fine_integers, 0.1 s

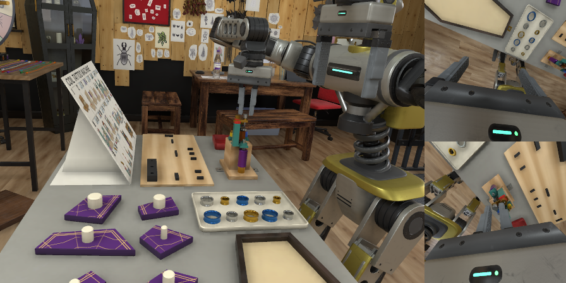R 311 -116 190, 0 0 -100, 84 -54 0, 18. L 328 252 319, 0 0 -100, 0 -100 0, 110. Base. Camera 728 706 383, -35 -89 -30, -94 35 7
31071,-11592,18963,-27532,-15106,4,1754,32827,25151,31933,-31411,-5,-20,11000,0,0,0

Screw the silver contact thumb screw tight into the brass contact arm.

31078,-11607,18941,-27532,-15106,4,1054,32831,25156,31919,-31412,-8,-13,11000,-9,1,-1
